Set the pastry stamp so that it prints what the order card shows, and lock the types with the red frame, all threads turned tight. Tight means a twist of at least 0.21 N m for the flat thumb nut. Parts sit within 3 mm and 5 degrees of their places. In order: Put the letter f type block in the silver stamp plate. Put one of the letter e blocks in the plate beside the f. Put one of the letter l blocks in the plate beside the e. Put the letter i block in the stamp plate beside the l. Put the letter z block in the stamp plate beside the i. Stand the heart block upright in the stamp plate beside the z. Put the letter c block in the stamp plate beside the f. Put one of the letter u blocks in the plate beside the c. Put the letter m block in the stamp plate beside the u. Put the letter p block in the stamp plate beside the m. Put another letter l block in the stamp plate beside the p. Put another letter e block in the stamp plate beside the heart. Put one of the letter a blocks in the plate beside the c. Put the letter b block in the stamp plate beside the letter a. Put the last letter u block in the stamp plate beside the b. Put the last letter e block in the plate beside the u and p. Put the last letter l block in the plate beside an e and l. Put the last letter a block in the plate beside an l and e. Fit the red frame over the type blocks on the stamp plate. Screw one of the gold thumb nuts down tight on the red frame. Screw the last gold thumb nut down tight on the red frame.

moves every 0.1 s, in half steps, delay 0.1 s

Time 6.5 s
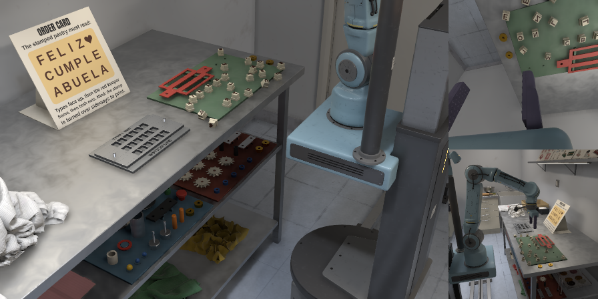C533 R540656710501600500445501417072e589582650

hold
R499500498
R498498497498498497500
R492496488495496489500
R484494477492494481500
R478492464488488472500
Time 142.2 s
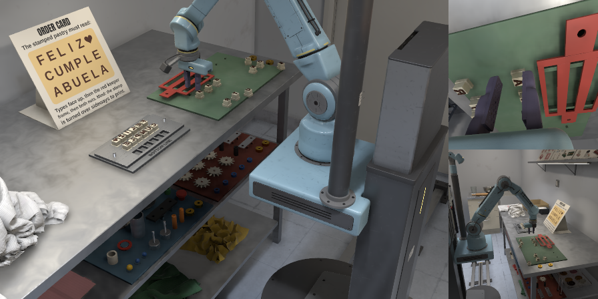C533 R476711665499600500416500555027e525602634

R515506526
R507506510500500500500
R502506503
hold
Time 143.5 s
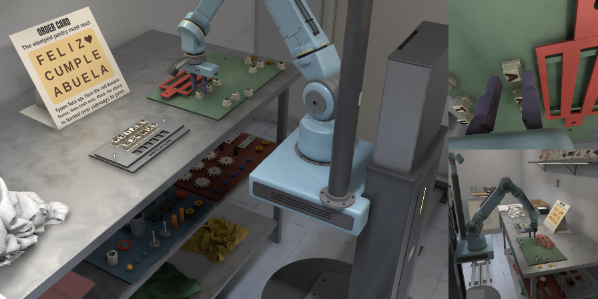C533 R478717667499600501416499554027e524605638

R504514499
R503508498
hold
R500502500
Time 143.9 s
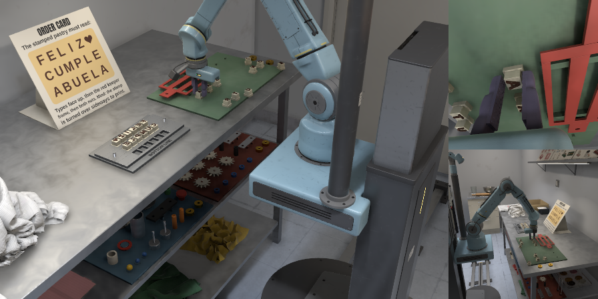C533 R479719667499600501416499554023e523606638

R500500500500500500487
hold
R500500500
hold
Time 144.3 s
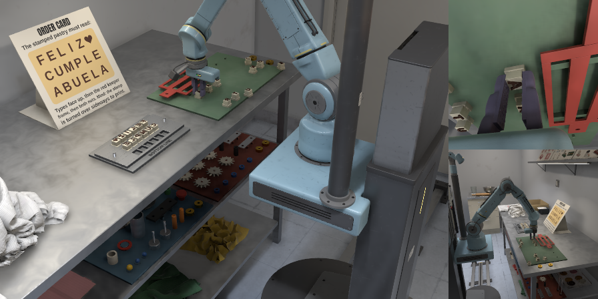C533 R479719667499600501416499554017e523606638

hold
hold
R500488500
R500476500
R499464498
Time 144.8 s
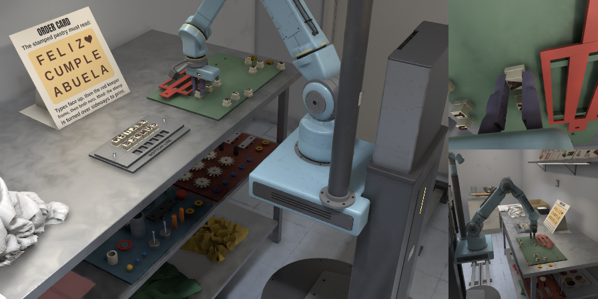C533 R479716667499600501416499554017e524604637

R498458494
R492462478
R483472461
R471486437
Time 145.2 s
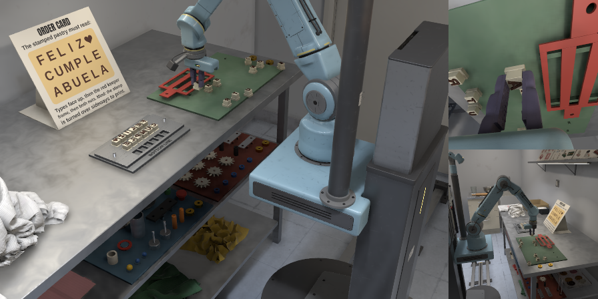C533 R477709662499600501416499554017e526600632

R466496419
R461500408e479494463
R460500403
R459500402
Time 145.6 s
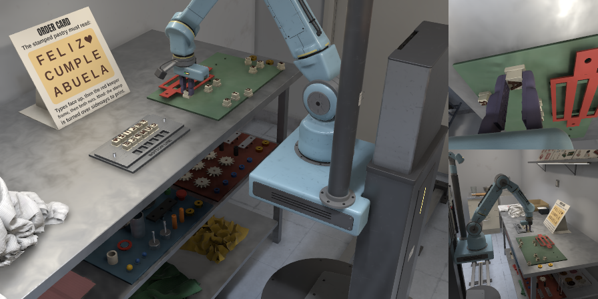C533 R468708643499600501416499555017e522599623

R458500400
R458500400
R459500405
R464500416
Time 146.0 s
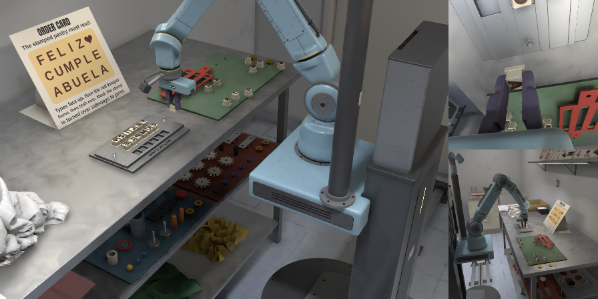C533 R459708621499600501416499554017e516599612

R470500428
R482504452
R489510474
R493518490
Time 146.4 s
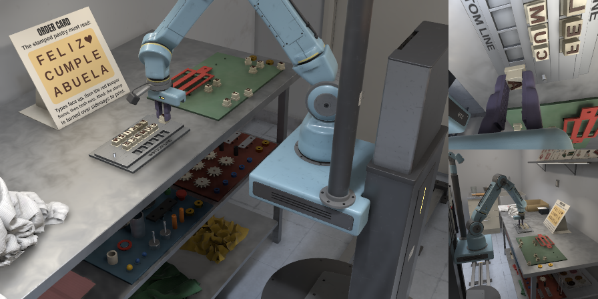C533 R454710610499600501416499555017e512601607

R498522497e487512509
R500522500
R501516502
R500508500
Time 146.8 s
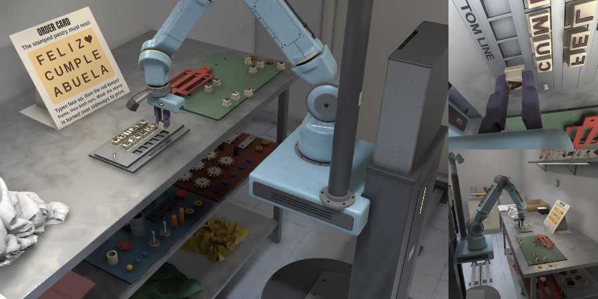C533 R454714609499600501416499554017e509603608

hold
hold
R500502500
R502504499
R503508498
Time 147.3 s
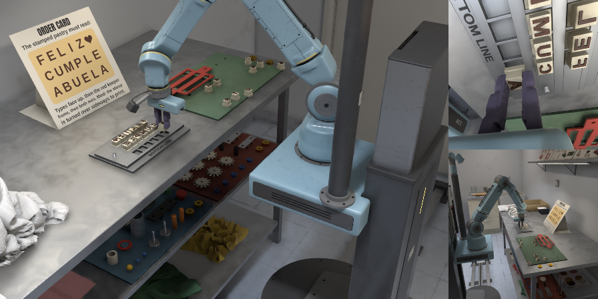C533 R454715609499600501416499554017e509603608

R503510498
R502510499
R501512502
R501512502
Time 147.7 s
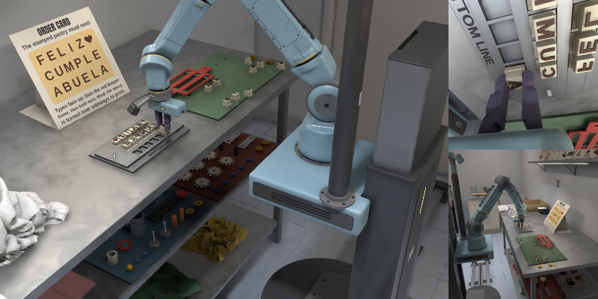C533 R455717609499600501416499554017e508604608

R500510500
R500510500
hold
R500502500
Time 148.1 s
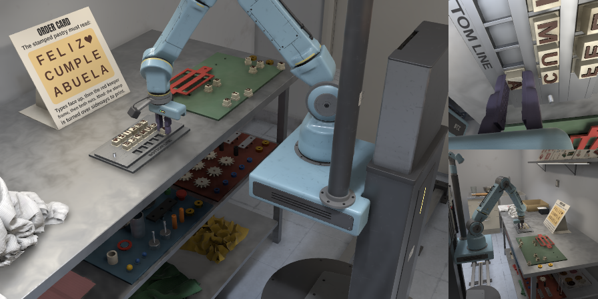C533 R455719609499600501416499554017e507605608

hold
hold
R500500500500500500510
R500500500500500500506
hold
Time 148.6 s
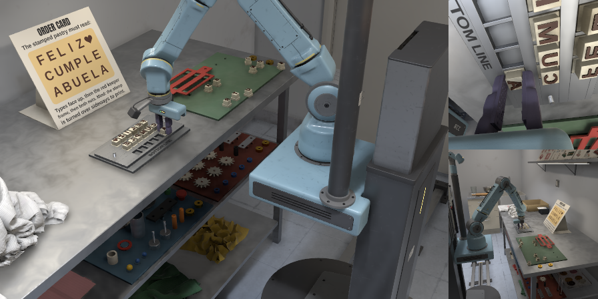C533 R455719609499600501416499554023e507605608

hold
hold
hold
R498490501
R497478502
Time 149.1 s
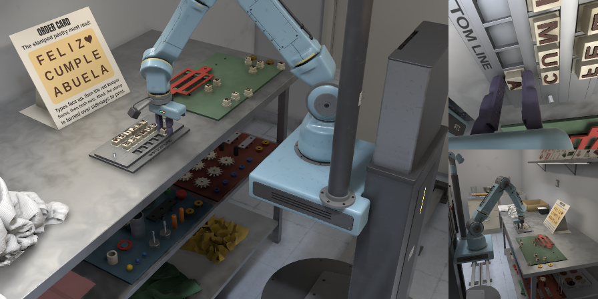C533 R454718609499600501416499554023e507605608

R498468504
R501464509
R511470524
R522480543500500500504
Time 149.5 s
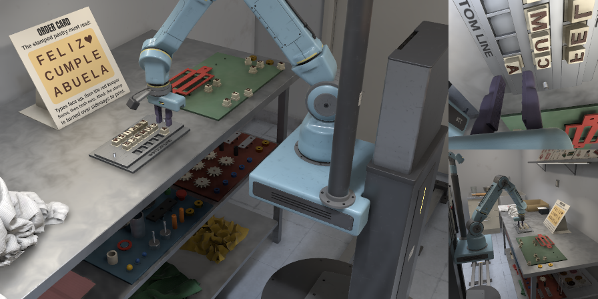C533 R456711613499600501416499554023e512601609

R534492571
R545498593
R551500606
R553500612500502500500e536496560
